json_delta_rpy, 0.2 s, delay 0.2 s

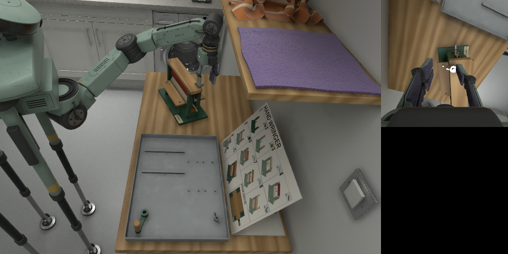R 805 13 241, 0 0 -100, -100 0 0, 50. Base. Camera 371 -828 890, 29 64 -71, 93 -35 7

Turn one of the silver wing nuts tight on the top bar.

{"arm": {"position": {"x": 20.3, "y": 12.0, "z": -0.4}}}
